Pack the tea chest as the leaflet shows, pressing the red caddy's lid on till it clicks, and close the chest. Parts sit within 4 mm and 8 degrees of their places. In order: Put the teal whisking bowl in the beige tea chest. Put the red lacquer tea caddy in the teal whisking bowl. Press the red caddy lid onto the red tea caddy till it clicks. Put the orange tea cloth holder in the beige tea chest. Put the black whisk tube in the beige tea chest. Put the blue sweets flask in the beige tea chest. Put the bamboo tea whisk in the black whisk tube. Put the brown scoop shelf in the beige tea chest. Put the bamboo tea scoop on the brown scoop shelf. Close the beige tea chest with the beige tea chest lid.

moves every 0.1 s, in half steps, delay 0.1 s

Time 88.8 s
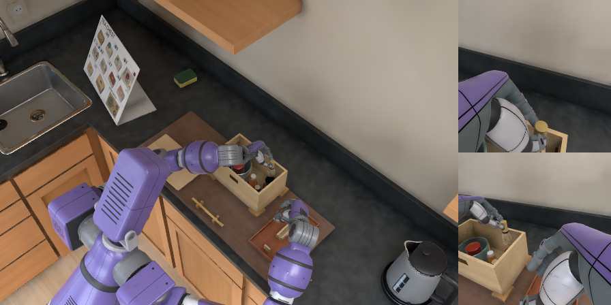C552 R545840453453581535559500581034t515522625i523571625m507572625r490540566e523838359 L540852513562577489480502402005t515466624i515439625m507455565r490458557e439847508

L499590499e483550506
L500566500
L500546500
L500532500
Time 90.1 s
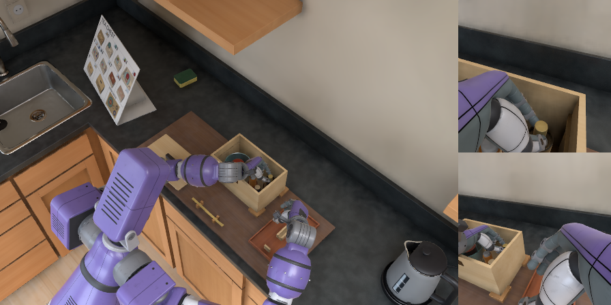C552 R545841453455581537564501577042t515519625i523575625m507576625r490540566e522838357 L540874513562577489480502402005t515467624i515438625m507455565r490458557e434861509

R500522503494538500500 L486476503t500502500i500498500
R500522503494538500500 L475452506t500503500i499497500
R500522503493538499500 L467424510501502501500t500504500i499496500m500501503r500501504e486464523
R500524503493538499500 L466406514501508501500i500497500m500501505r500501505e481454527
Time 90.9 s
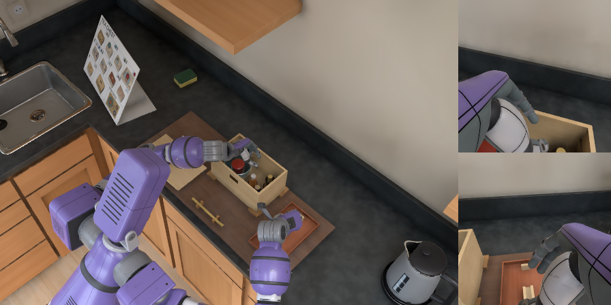C552 R546852454480585548595505530044t515517625i523576625m507577625r490540566e521838354 L526850518561578483471502404014t515473624i515433626m506455570r490459564e425851518

R499524504493538499500 L409450542500526503500m500500502
R499524504494538500500 L408458543500526503500
R499526504493540501500 L399468546500528503500
R499524504493538501500 L399482546500528503500m500501501
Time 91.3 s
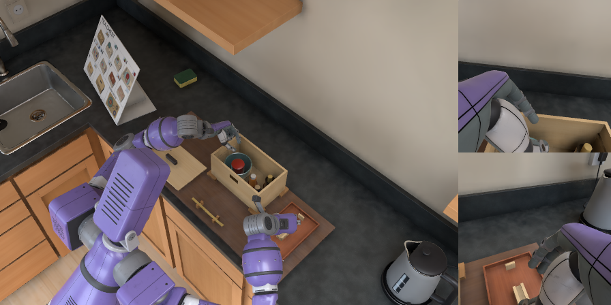C552 R547857455495588548600505502044t515517625i523576625m507577625r490540566e523838360 L506839526555579473454502411015t515474624i515433626m506456573r490460566e408849527

R500524506493538499500 L397492546500530503500
R500524506493538499500e510496550 L398502545500530503500m500501501e408508512
R500524506494538500500e508494551 L399508546500530503500m500500501e411506507
R500524506493540501500 L398510548500528503500
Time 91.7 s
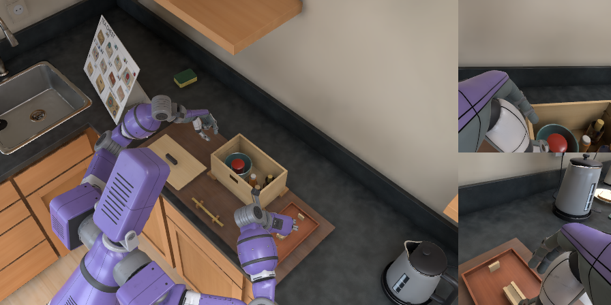C552 R547862456508590543596504473044t515517625i523576625m507577625r490540566e526839370 L484837535547580462436501423014t515474624i515433626m506457574r490460566e389850531

R500524506492538500500 L401512545500528503500
R500524506493538499500e503484554 L405512543500528503500
R501524504494538500500e500478551 L425510535500522503500
R501522504494536500500e498480549 L448506524500516503500
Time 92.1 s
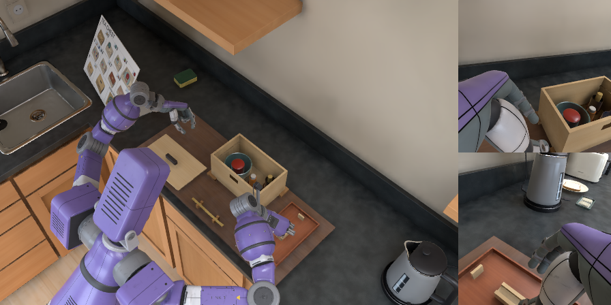C552 R547867457520592535584502447044t515517625i523576625m507577625r490540566e527837381 L462839545537580453421501438014t515474624i515433626m506457574r490460566e373851531

R501520504494528500500e498484538 L474504511
R501512504497520500500e497478528 L492502503
Re497482514 L499500499500500500500
R500500500
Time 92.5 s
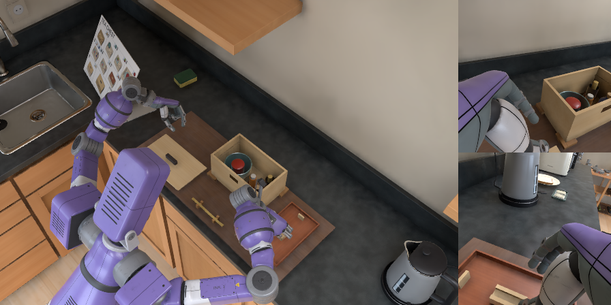C552 R548871457527593527571500429044t515517625i523576625m507577625r490540566e527833389 L454840548533581451417499444014t515474624i515433626m506457574r490460566e370852530

R500502497499500501500
hold
hold
hold
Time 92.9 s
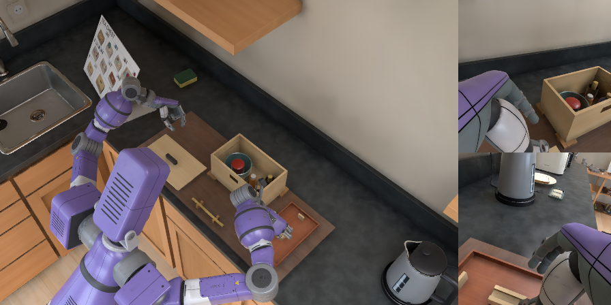C552 R548871457527593526570500428044t515517625i523576625m507577625r490540566e526832390 L454840548533581451417500444014t515474624i515433626m506457574r490460566e370851530

R504516507e500496503
R511536511e500498506
R515550516e500510511 L501500501
R517556517501500499500e500518517
